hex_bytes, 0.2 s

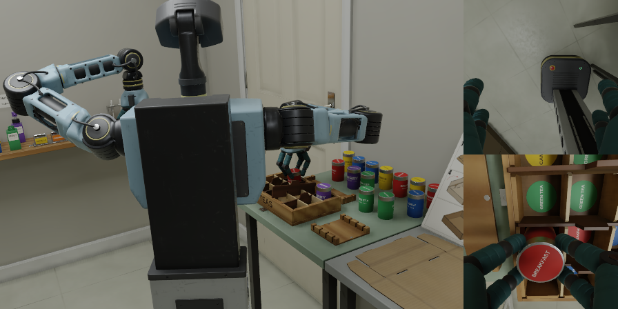R 180 572 1489, 0 100 0, -89 0 -46, 28, tips 19 -22 130, 19 22 130, -19 22 130, -19 -22 130. L -311 356 1364, 0 100 0, 100 0 -5, 112, tips 19 66 131, 19 -66 131, -19 -66 131, -19 66 131. Base. Camera 649, -2 31 95, 100 7 0

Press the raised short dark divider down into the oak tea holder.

801803701800800800E338018107FD8007FA8018007F47FB800806800800800800800800800000800800800800800800800800800800800800800800800
